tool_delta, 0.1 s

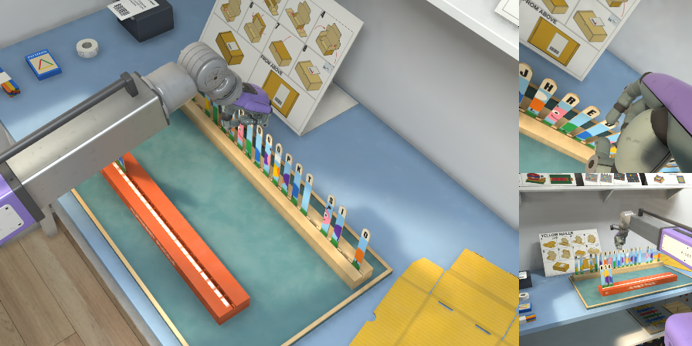R 4 928 899, -7 100 -2, 85 7 52, 4, tips 17 31 104, 18 65 105, 6 36 87, -8 31 78, -18 32 70. Base. Camera 1101, 3 77 64, 100 -4 0

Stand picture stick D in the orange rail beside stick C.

R488523504499500500500t500500500i500500500m500500500r500500499l500500500 B500500500
